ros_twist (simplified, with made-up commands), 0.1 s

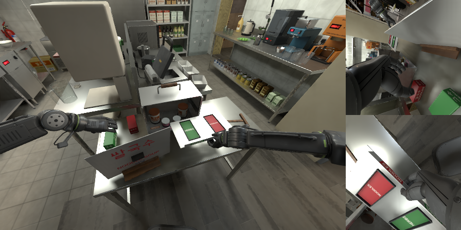R 533 -179 160, 87 36 -33, -28 -19 -94, 0, tips 13 48 99, 20 57 105, 4 56 104, -10 57 101, -23 58 92. L 479 323 219, 47 10 -87, -17 99 3, 50, tips 12 -8 105, 18 -70 106, 3 -70 106, -11 -70 102, -23 -72 92. Base. Camera 136 5 671, 71 4 -70, 5 -100 0

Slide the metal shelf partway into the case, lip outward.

right_twist: {linear: {x: -0.050, y: 0.185, z: 0.014}, angular: {x: -0.05, y: 0.08, z: 0.19}}
right_gripper: {position: 0.000}
right_thumb: {thumb_x: 0.000, thumb_y: 0.000, thumb_z: 0.000}
right_index: {index_x: 0.000, index_y: 0.000, index_z: 0.000}
right_middle: {middle_x: 0.000, middle_y: 0.000, middle_z: 0.000}
right_ring: {ring_x: 0.000, ring_y: 0.000, ring_z: 0.000}
right_little: {little_x: 0.000, little_y: 0.000, little_z: 0.000}
left_twist: {linear: {x: -0.001, y: 0.003, z: -0.001}, angular: {x: 0.00, y: 0.00, z: 0.00}}
left_gripper: {position: 0.050}
left_thumb: {thumb_x: 0.000, thumb_y: 0.000, thumb_z: 0.000}
left_index: {index_x: 0.000, index_y: 0.000, index_z: 0.000}
left_middle: {middle_x: 0.000, middle_y: 0.000, middle_z: 0.000}
left_ring: {ring_x: 0.000, ring_y: 0.000, ring_z: 0.000}
left_little: {little_x: 0.000, little_y: 0.000, little_z: 0.000}
cmd_vel: {linear: {x: 0.000, y: 0.000}, angular: {z: 0.00}}
